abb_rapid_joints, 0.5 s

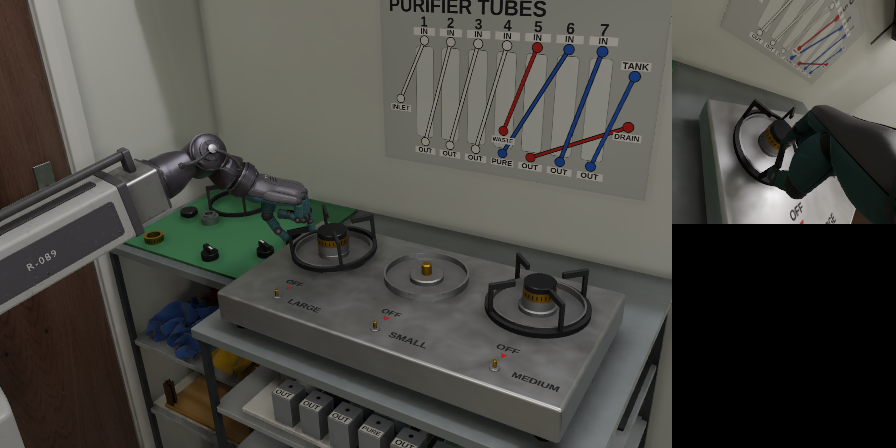R joints 12 99 42 -30 -59 41, 670 -203 140, 15 -15 -98, 68 -70 22, 16, tips 15 21 122, 15 73 123, 7 32 70, -8 29 65, -16 31 56. Torso joints 578. Base. Camera -216 -939 706, 73 53 -44, 56 -82 -7
MoveAbsJ [11.6,99.1,41.9,-30.1,-59.0,40.8], vmax, fine, tool0;
g_MoveTo 16.2;
Set_thumb [14.5,21.4,121.6];
Set_index [15.1,72.9,122.9];
Set_middle [6.7,32.2,69.7];
Set_ring [-7.6,28.7,64.6];
Set_little [-16.3,30.9,56.2];
Set_torso [578.4];
Set_base [0.0,0.0,0.0];

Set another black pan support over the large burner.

MoveAbsJ [12.5,100.1,55.0,-26.8,-62.2,38.1], vmax, fine, tool0;
g_MoveTo 1.0;
Set_thumb [19.8,62.2,102.7];
Set_index [22.0,29.8,106.9];
Set_middle [6.7,32.2,69.5];
Set_ring [-8.1,28.2,64.1];
Set_little [-15.8,30.9,56.8];
Set_base [-0.1,0.0,0.0];
